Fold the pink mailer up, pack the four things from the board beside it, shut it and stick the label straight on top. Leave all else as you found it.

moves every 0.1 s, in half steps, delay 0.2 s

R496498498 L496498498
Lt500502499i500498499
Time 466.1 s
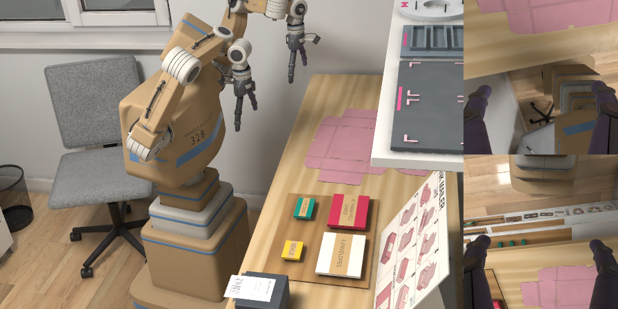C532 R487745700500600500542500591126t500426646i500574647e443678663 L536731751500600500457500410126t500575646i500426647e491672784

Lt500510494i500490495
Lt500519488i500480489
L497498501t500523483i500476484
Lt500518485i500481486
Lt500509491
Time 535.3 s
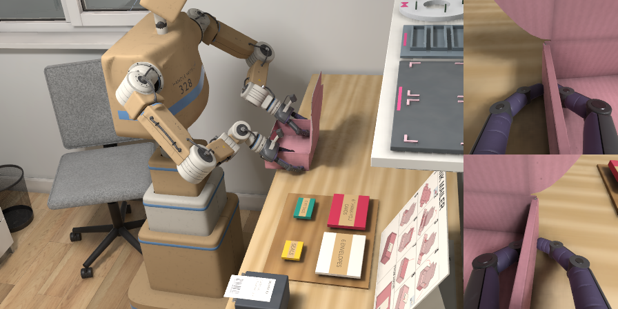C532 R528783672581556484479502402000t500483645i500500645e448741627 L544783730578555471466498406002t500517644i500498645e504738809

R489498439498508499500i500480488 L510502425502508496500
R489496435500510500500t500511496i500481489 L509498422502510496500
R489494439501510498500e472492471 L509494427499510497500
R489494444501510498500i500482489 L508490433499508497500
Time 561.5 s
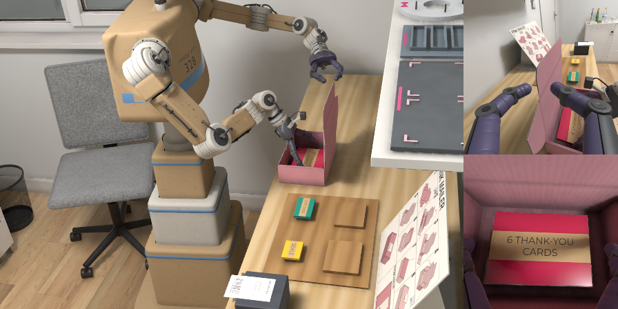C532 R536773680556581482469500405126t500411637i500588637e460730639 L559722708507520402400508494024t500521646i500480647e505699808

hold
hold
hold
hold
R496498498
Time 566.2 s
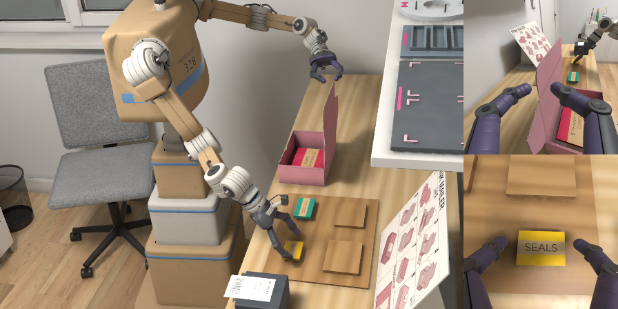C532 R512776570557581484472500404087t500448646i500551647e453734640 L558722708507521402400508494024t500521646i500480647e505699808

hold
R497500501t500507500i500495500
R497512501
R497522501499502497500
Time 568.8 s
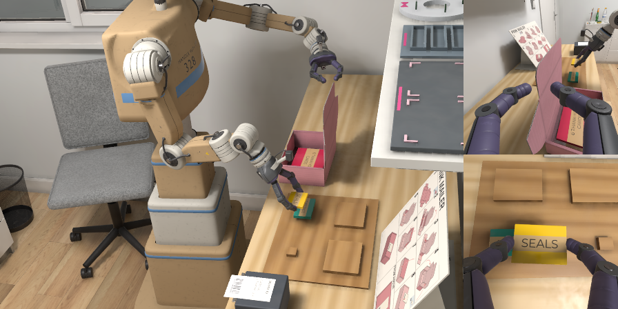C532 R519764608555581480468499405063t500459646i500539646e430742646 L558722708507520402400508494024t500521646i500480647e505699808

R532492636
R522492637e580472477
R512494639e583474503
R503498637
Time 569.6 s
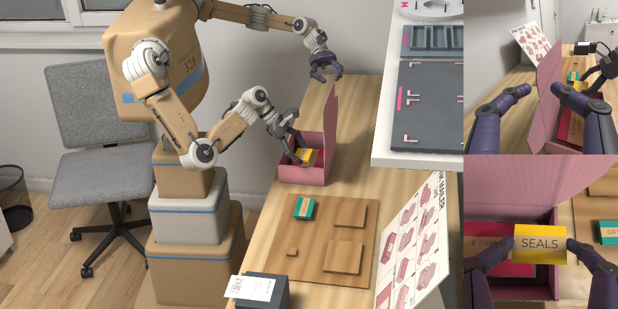C532 R529762663556580480468499405063t500459646i500539646e452731625 L558722708507521402400508494024t500521646i500480647e505699808

R497498547
R497496516
hold
hold
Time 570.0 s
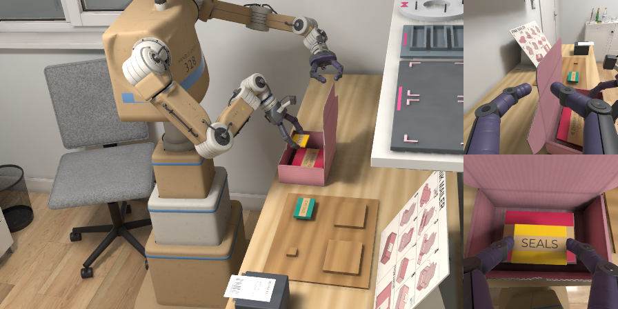C532 R529762683556581481468499405063t500459646i500539646e462728636 L559722708507520402400508494024t500521646i500480647e505699808

hold
R498498499
R499500497
hold
hold
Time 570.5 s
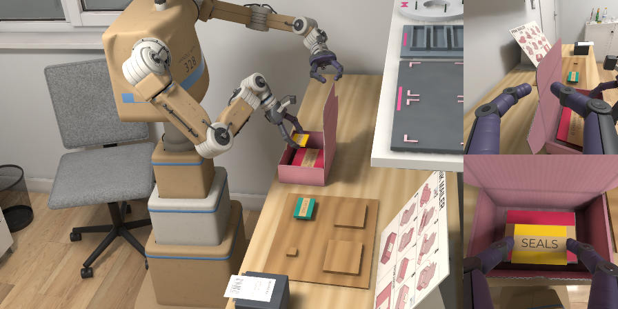C532 R529762683556581481469500405063t500459646i500539646e461728637 L558722708507520402400508494024t500521646i500480647e505699808

R496498498
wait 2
R496532498
R496564498500498500500
R496570498
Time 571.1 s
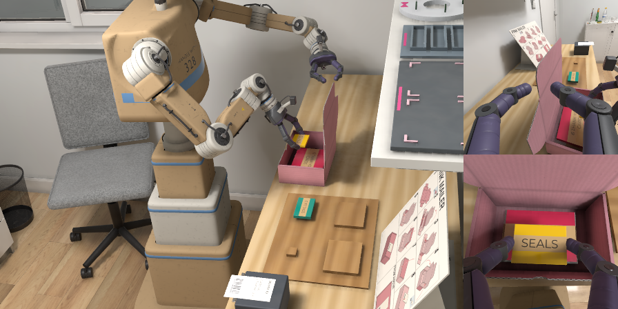C532 R529762683556581481469500405063t500459646i500539646e461728636 L559722708507521402400508494024t500521646i500480647e505699808

R497556496
R496538498e493508510
R496528498
R496514498
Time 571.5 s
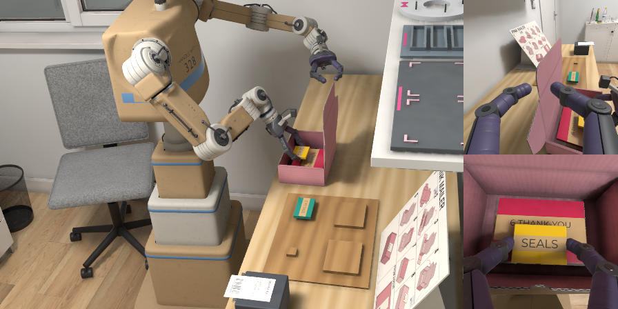C532 R528775683556581481469499405063t500459646i500539646e460729635 L559722708507521402400508494024t500521646i500480647e505699808

hold
hold
R498498499
hold
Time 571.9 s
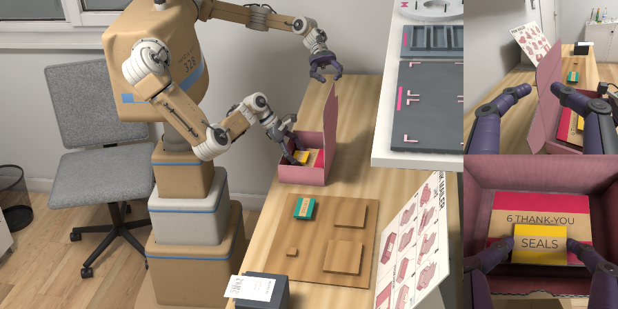C532 R528778683556581482469500405063t500459646i500539646e460730636 L558722708507520402400508494024t500521646i500480647e505699808

hold
hold
hold
hold
hold
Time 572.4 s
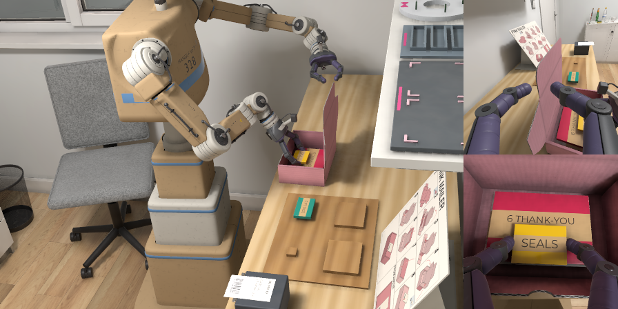C532 R528778683556581482469500405063t500459646i500539646e460730637 L559722708507521402400508494024t500521646i500480647e505699808

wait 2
Rt500511499i500484498
Rt500504500i500494500
Rt500499500i500501500
Rt500497500i500503500
Rt500496500i500505500
Rt500485500i500519500
Rt500479499i500527499
Rt500482499i500528498
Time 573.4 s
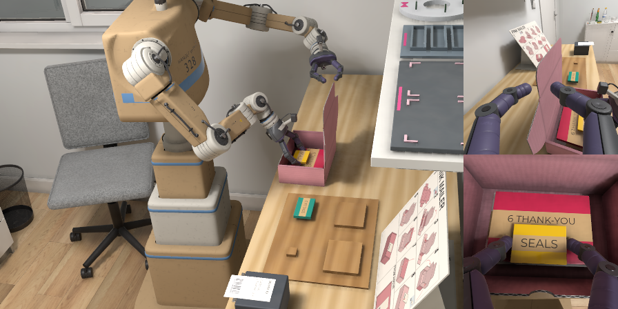C532 R528778683556581482470500405069t500455646i500541646e460730637 L559722708507520402400508494024t500521646i500480647e505699808

Rt500493500i500520497
R498496499t500501500i500502499
R498492499i500493501
R496480498t500502500i500491502
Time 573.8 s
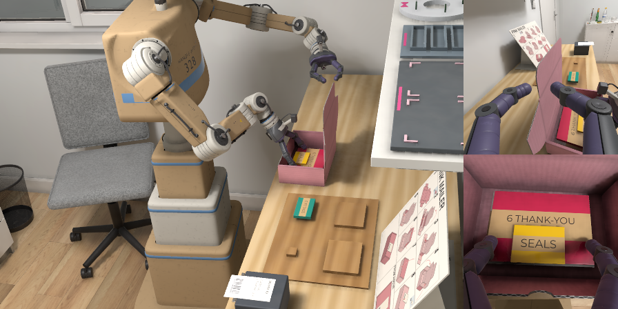C532 R528778683556581482469500405116t500435646i500567646e459730637 L559722708507521402400508494024t500521646i500480647e505699808

R496464498
R498436499
R496416489
R489428444
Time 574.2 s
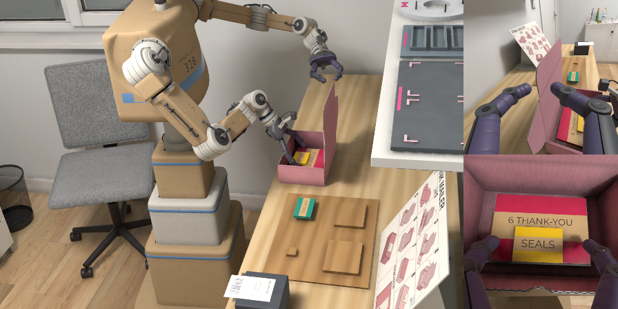C532 R528775683556581482470500405109t500437646i500563646e460729636 L558722708507520402400508494024t500521646i500480647e505699808

R483454394
R487482362500502500500
R496496356
R501502356
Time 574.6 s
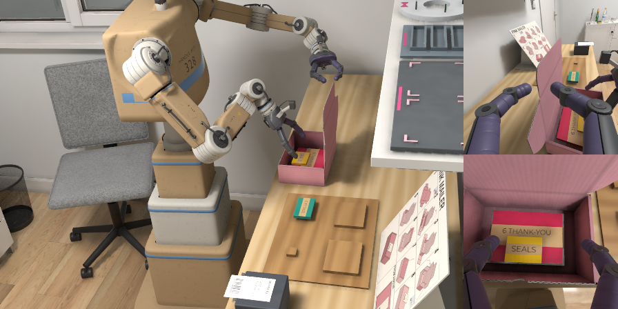C532 R527762672556581482470500405108t500438646i500562647e459728627 L559722708507520402400508494024t500521646i500480647e505699808

R499504360
R488508361
R478516363
R488534383496498498500
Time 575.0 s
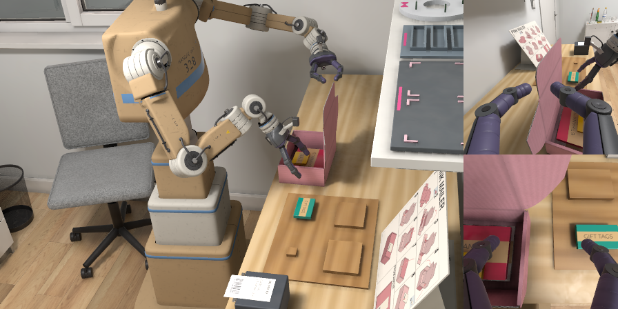C532 R527761643556581483469501405108t500438646i500562647e440735620 L558722708507521402400508494024t500521646i500480647e505699808

R504552413496494498500
R509562453498494499500e512504581
R506558487
R500538500
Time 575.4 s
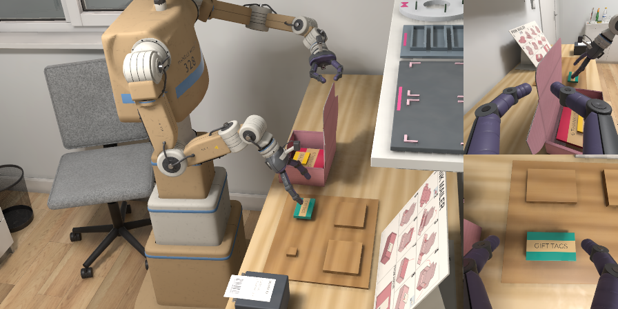C532 R526768619556581484472500404108t500438646i500562647e430742644 L558722708507521402400508494024t500521646i500480647e505699808

hold
hold
hold
hold
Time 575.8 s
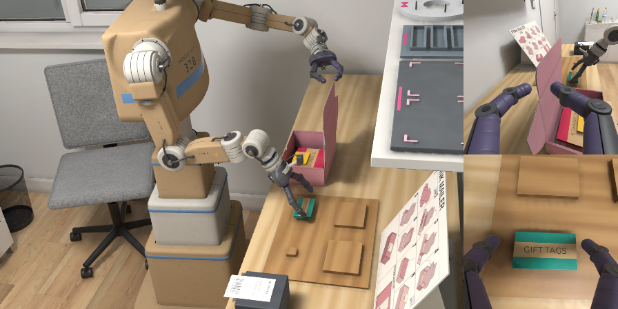C532 R526776617557581484473500404108t500438646i500562647e430742648 L558722708507521402400508494024t500521646i500480647e505699808

hold
R490496493
R481494489
R484496492
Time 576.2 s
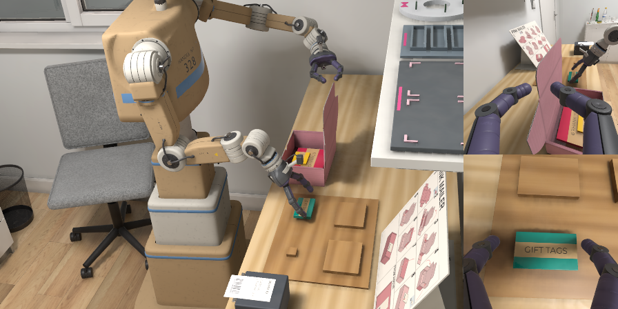C532 R527776617557581484473500404108t500438646i500562647e430742648 L558722708507521402400508494024t500521646i500480647e505699808

hold
hold
R499512497t500504500i500496500
R497524496
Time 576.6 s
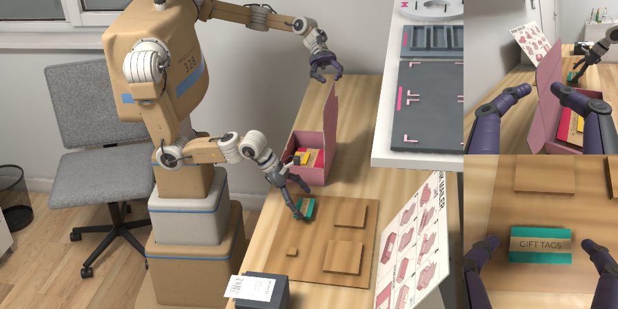C532 R524776616557581484473500404108t500438646i500562647e429742649 L558722708507521402400508494024t500521646i500480647e505699808

R496524498i500496500
R497514501t500502500i500496500
Rt500502500i500495500
R498500499t500503500
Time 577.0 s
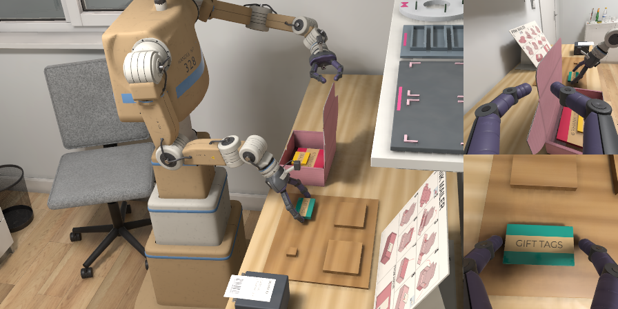C532 R524780615557581484473500404100t500442646i500558647e429742650 L558722708507521402400508494024t500521646i500480647e505699808

Rt500503500i500495500
Rt500503500i500495500
Rt500503500i500495500
Rt500503500i500495500
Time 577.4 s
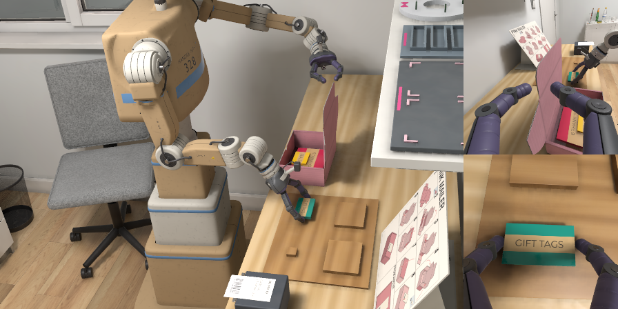C532 R524781615557581484473500404091t500445646i500553647e429742651 L558722708507521402400508494024t500521646i500480647e505699808

Rt500499500i500499500
Rt500505500i500491500
Rt500511501i500483500
R497496501t500515501i500479499
R497484501
R498466504500502500500t500516500i500478498
R505436522t500516499i500477498
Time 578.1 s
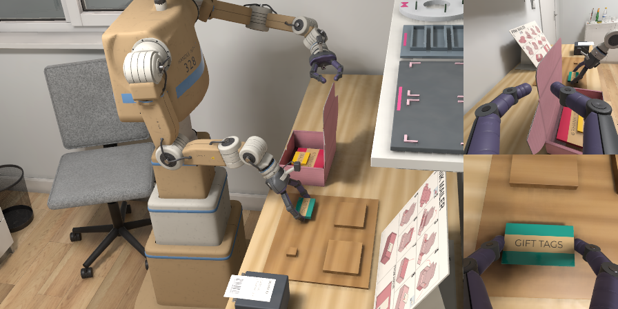C532 R524781615557581484473500404085t500447646i500548647e429742651 L558722708507521402400508494024t500521646i500480647e505699808

R510416547500502500500
R515424583500504500500
R518446609
R522470620502504501500
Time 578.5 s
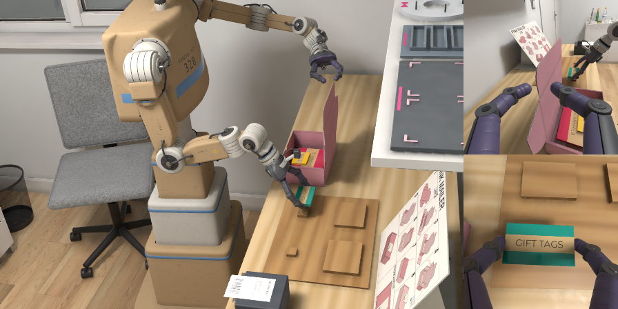C532 R526769620557581483472500404083t500448646i500548647e429742643 L558722708507521402400508494024t500521646i500480647e505699808

R527480622
R534488623
R537492625502500501500
R539494626
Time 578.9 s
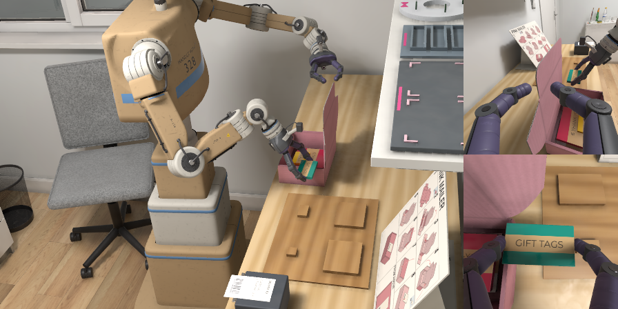C532 R530762643556581481469500405083t500448646i500548647e443734621 L559722707507521402400508494024t500521646i500480647e505699808

R535494619
R530494599
R522496578
R511496541
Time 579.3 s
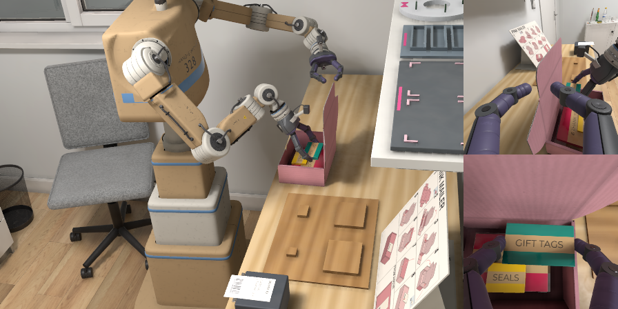C532 R538762667556581481468500405083t500448646i500548647e461728632 L559722708507521402400508494024t500521646i500480647e505699808

R502496514
hold
hold
hold
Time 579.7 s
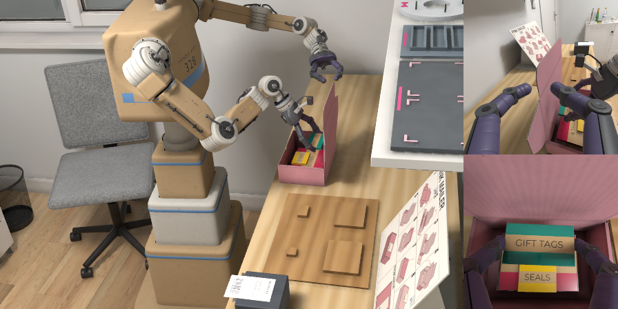C532 R541762678555581481468500405083t500448646i500548647e465726641 L559722708507520402400508494024t500521646i500480647e505699808

hold
hold
hold
R497496496
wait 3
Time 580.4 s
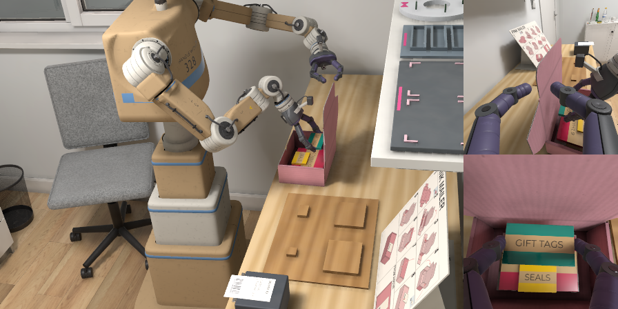C532 R542761678556581482469500405083t500448646i500548647e465726641 L559722708507520402400508494024t500521646i500480647e505699808

R498532499498498499500 L498500477
R500564500e474522512 L499504457501502498500
R499572497 L499506453
R497556496 L498504463
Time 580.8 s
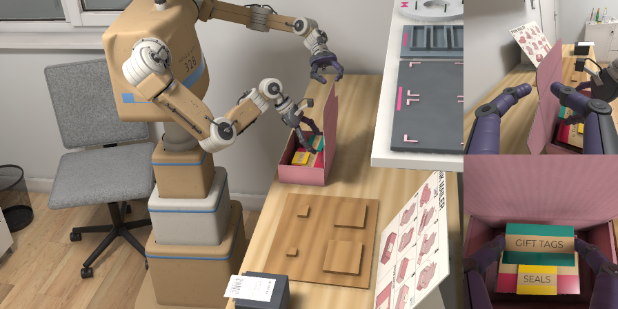C532 R542764678556581482469500405083t500448646i500548647e464727642 L559722707507520402400508494024t500521646i500480647e506699807

R496542500 L498502472
R496528500 L499500479
R496514498 L499498488
hold
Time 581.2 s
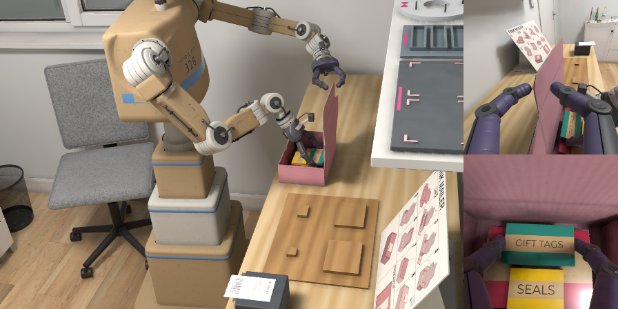C532 R542777678556581481469499405083t500448646i500548647e460730644 L559724698506521402400509496024t500521646i500480647e507700800

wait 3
L496498498
L497498496
hold
hold
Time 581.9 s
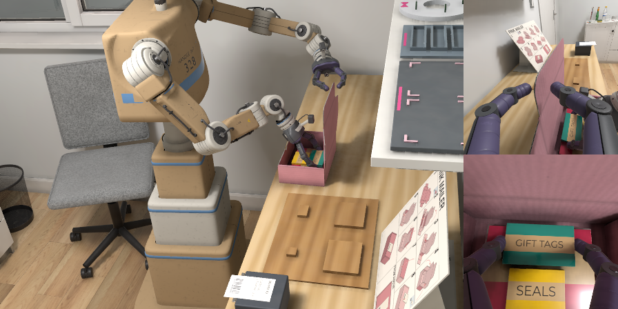C532 R542778678556581481469499405084t500448646i500548647e459731644 L559724697506521402400509495024t500521646i500480647e508700798

hold
R498498499500500500500
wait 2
R496498498
hold
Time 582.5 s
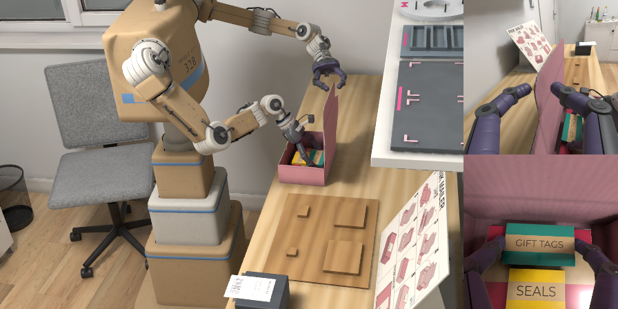C532 R542778678556581481469499405084t500448646i500548647e460731644 L559724697506521402400509495024t500521646i500480647e508700798

R498496499
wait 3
Rt500507500i500488500 Lt500495500i500505500
Rt500499500i500500501
Rt500498500i500502500 Lt500495500i500505500
Rt500496500i500504500 Lt500495500i500506500
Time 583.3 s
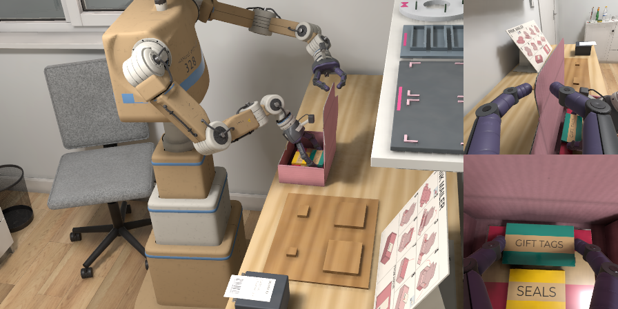C532 R542778678556581481469499405084t500448646i500549647e460731644 L559724697506521402400509495020t500518646i500482647e508700798

Rt500492500i500509500 Lt500495500i500505500
Rt500494500 Lt500495500i500506500
Rt500497500 Lt500495500i500506500
Rt500501500i500502499 Lt500495500i500506500
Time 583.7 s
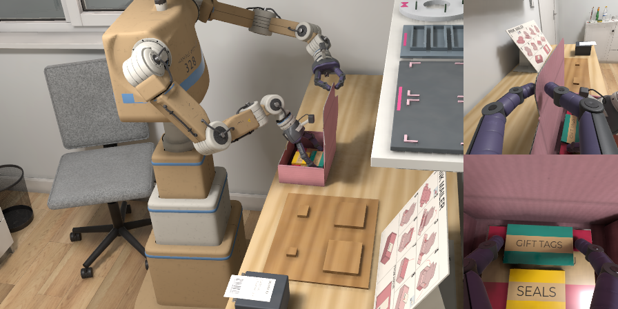C532 R542778678556581481469499405098t500441646i500555647e460731644 L559724697506521402400509495007t500512646i500488647e508700798

Lt500495500i500505500
Lt500497498i500506497
R496498498 Lt500494496i500512493
Lt500490494i500517490
R496488498 Li500515492
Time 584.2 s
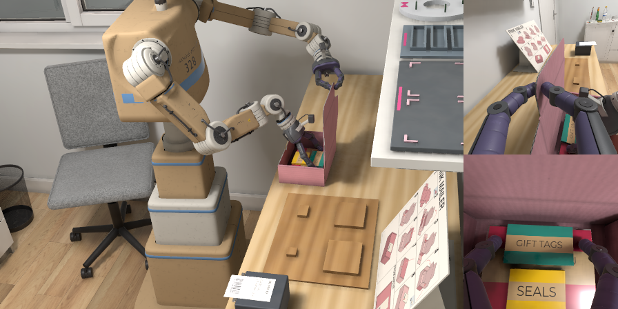C532 R542778678556581481469499405101t500441646i500559646e460731644 L559724697506521402400509495000t500508646i500492647e508700798

R496472498
R498446499
R498420499502500501500
R487420489494482495500
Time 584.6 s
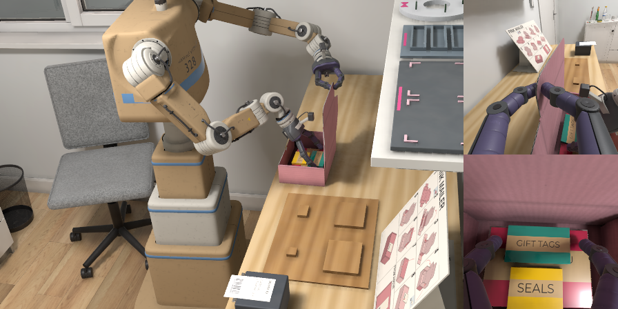C532 R542775678556581481469499405102t500441646i500559646e460730644 L559724697506521402400509495000t500507645i500494646e508700798

R469442472480454486500
R453466455468430480500
R447472450464420478500 L495496497
R449472444460420476500
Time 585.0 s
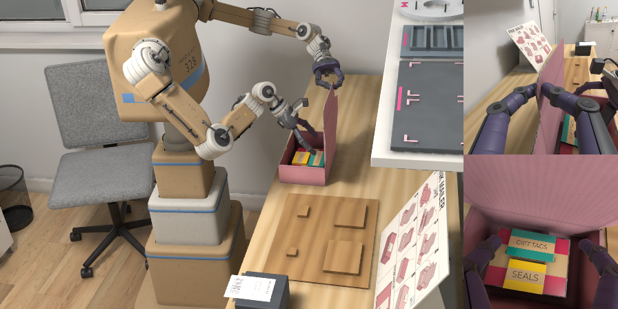C532 R539761675564576487489493401102t500441646i500559646e461728634 L559724697506521402400509495000t500507645i500494646e508700798

R453472437455424474500e395494396
R454472425449432473500e411460386 L484498506501504480500
R457472410441438469500 L457502515504510446500
R459472400439444466500 L439508521505516416500
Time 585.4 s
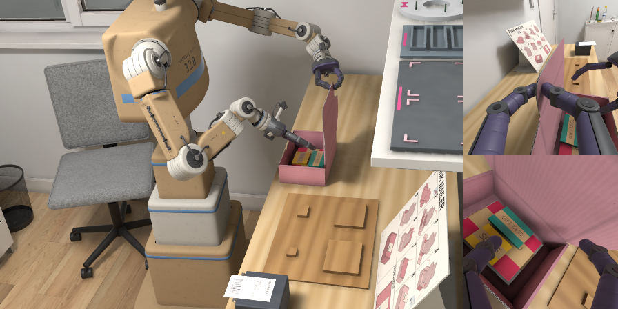C532 R530755663578562506537462415102t500441646i500559646e443729611 L559724697506521402401510496000t500507645i500493646e508700798

R459470396437446465500 L435516524504522400500
R468474405434448466500 L446524520505524393500
R485480426434450466500 L459532516506522396500
R504488451432454465500 L475538510506522396500
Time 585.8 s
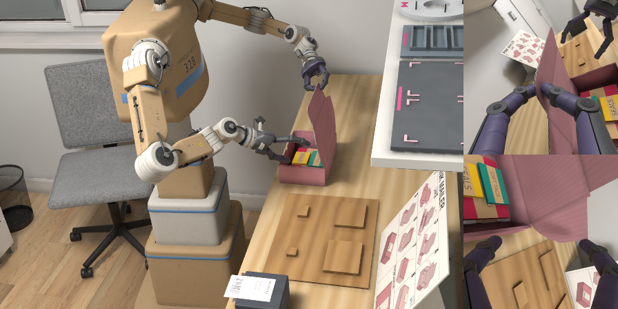C532 R522749642587547515549423460102t500441646i500559646e426712588 L548726700507521402424565509000t500507645i500493646e504702809

R516494472432456467500 L493542505507522399500e505494498
R524496487429458468500 L507542499506520401500t500494498i500518492e511492486
R529498494427460467500 L517536497507518403500
R531498500428460465500 L521530494507518408500
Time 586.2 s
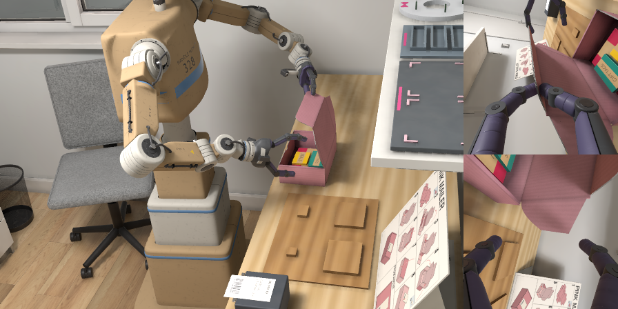C532 R523747633590535525532407517102t500441646i500559646e420702581 L544733702506520402489597520000t500505644i500491646e502702812

R530500501427460467500 L526526493507518412500
R532500502425458466500 L521518493504514433500
R532500502427460467500 L511508496502506468500t500491496
R532500502427460467500
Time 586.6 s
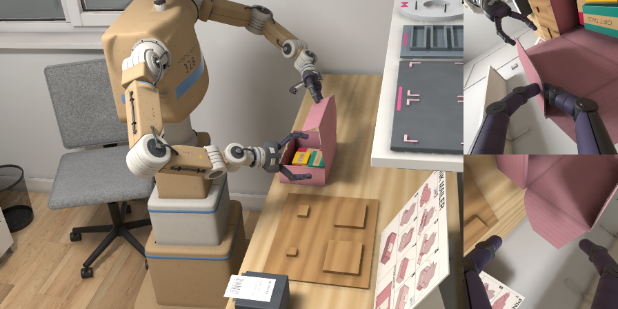C532 R530747633589529535498425566102t500441646i500559646e424703582 L549739700506521402551583521000t500507646i500493646e505700807

R532498502427460467500
R526498501442468474500
R512498503471484486500 L497498501500500500500
hold
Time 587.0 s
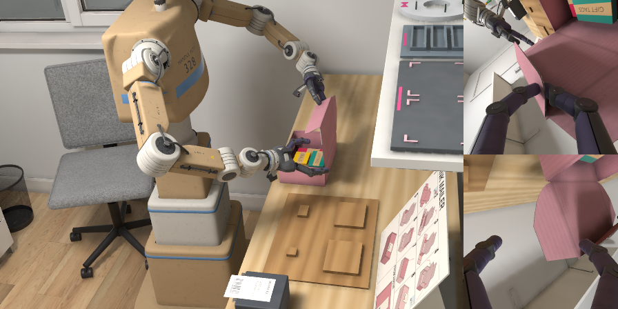C532 R537748633585528546462471588102t500441646i500559646e430703582 L549740700506521402558579521000t500507646i500493646e506700806

R497496501
hold
hold
L499498502
R498496504
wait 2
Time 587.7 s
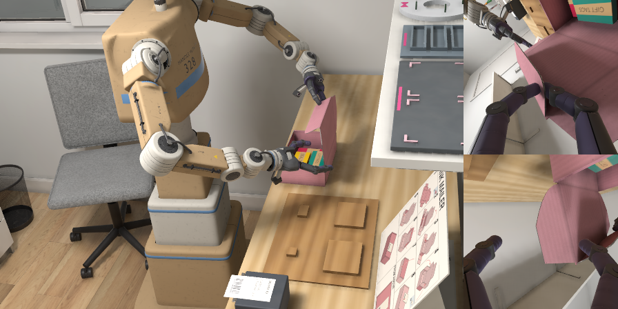C532 R538748634584528547458479588102t500441646i500559646e432702583 L549740700506521402558579520000t500507646i500493646e506700806

hold
Rt500512500i500487500 L495488502500492533500t500495498i500508497
L494478504496486567500t500501500i500501500
Rt500510500i500487500 L494470504495482584500t500502500i500498500
Rt500505500i500488500 L497468501497482585500t500504500i500496500
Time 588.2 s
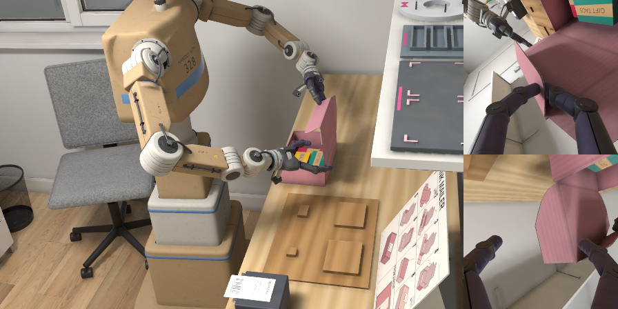C532 R538748634584528547458479588097t500443646i500556646e432702583 L549739700507521402551583521000t500507646i500493646e505700806

Rt500503500i500489500 L500466500496484582500t500511500i500489500e502494501
Rt500504500i500495500 L502468501496486573500t500521500i500475499
Rt500507500i500495500 L501472503495488560500t500523500i500471499
R498498504t500509500 L501478512498490546500i500482500
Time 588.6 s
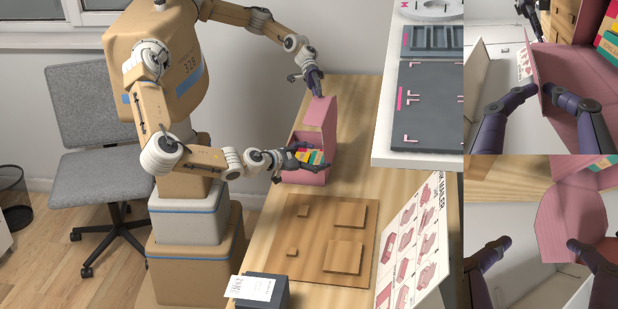C532 R538748634584528547458479588069t500454646i500540646e432702583 L549733700507521403493598521008t500513646i500488646e505701808

Rt500501500i500493500 L498480550499494524500i500493500
Rt500503500i500499500 L498480588504498500500
Rt500504499i500495499 L498492588512500470500
Rt500503500i500502500 L500506560521502448500
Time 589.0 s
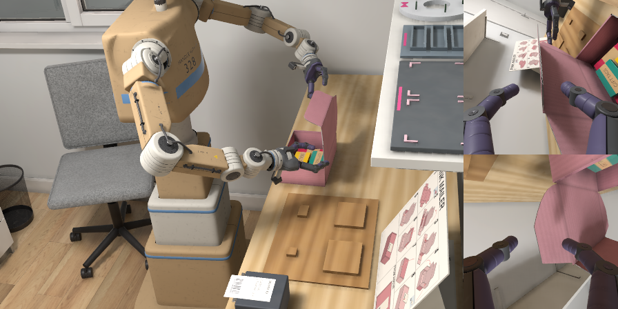C532 R538748634584528547458478588057t500462646i500535646e432703583 L550729704507522403459590517055t500535646i500464646e504700812

L500518531524502436500
L501522521526502433500
L501522516525502434500
L502524519524502436500e493492514
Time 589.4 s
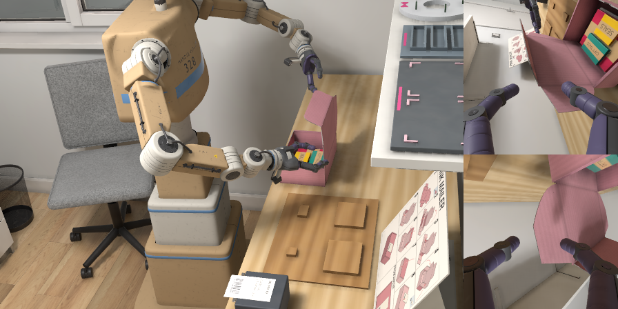C532 R538748634584528547458479588054t500464646i500534646e432703583 L550730717515531406488595529055t500536646i500464646e500695823

L500524518525500434500e491496514
L500524518525500434500
L501524516525502434500
L504526515525502434500
